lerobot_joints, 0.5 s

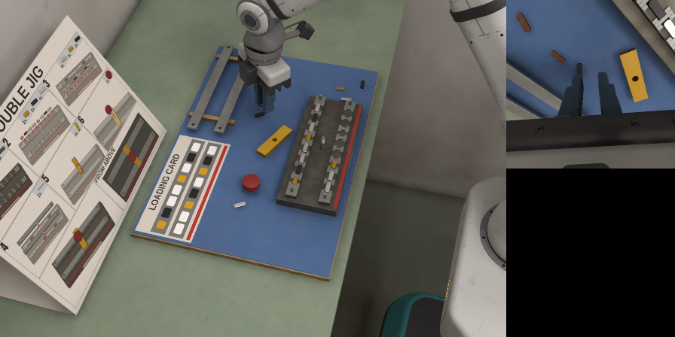R joints 14 31 101 0 48 114, 582 -133 62, 0 0 -100, -78 62 0, 18. Torso joints 429. Camera 269 738 991, 23 -59 -77, -94 -33 -3
{"j1.pos": 14.4, "j2.pos": 30.7, "j3.pos": 101.1, "j4.pos": 0.2, "j5.pos": 48.1, "j6.pos": 114.0, "grip.pos": 16, "t1.pos": 429.0}

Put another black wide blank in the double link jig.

{"j1.pos": 14.7, "j2.pos": 33.2, "j3.pos": 98.5, "j4.pos": 0.1, "j5.pos": 47.9, "j6.pos": 118.5, "grip.pos": 16, "t1.pos": 429.0}
